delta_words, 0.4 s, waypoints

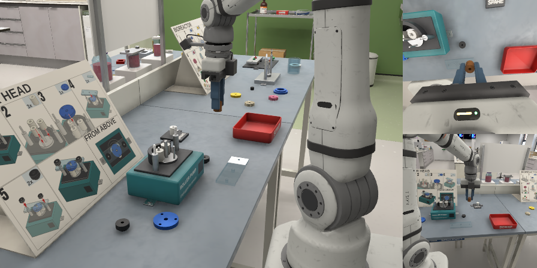R 39 322 955, 0 100 -1, 36 1 93, 21. Camera 484, 0 39 92, 100 1 0

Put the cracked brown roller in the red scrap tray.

R right 87 down 48 away 113 tipaway 0 close 21
